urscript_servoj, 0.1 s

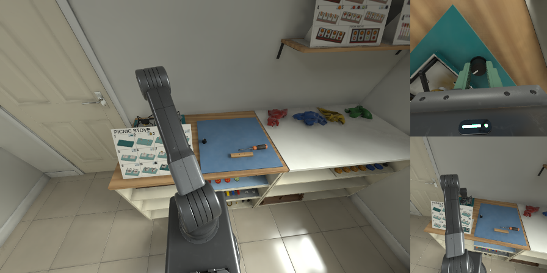R joints -20 62 63 0 55 -41, 667 149 71, -1 0 -100, -87 49 0, 28. Torso joints 536. Base. Head -6 46. Camera -87 -7 759, 69 -8 -72, -11 -99 0
servoj([-0.3441, 1.0781, 1.1046, 0.0019, 0.9619, -0.7177])
rq_move(191)
set_torso([0.536])
set_base([0.000, 0.000, 0.0000])
set_head([-0.1079, 0.8017])

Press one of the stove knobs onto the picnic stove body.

servoj([-0.3434, 1.0777, 1.1019, 0.0015, 0.9647, -0.7190])
rq_move(163)
set_base([0.000, 0.000, 0.0001])
